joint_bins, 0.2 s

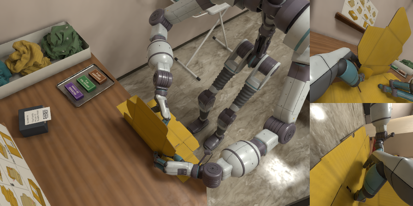R joints 48 41 -55 110 31 -34 -44, 682 -49 795, 74 -1 -67, 3 100 1, 66, tips 17 0 152, 19 118 154, 9 54 91. L joints 39 22 -14 80 92 -52 -10, 748 100 817, -9 -88 -47, -96 20 -19, 5, tips 22 -51 149, 30 -82 152, 5 -70 153. Torso joints 495. Base. Camera 1148 366 1895, -43 -38 -82, -76 64 10

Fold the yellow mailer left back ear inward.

128 128 128 128 128 128 128 134 128 128 128 128 128 128 128 128 128 125 126 129 130 125 135 135 0 128 128 128 128 129 128 128 130 128 128 128 128 128
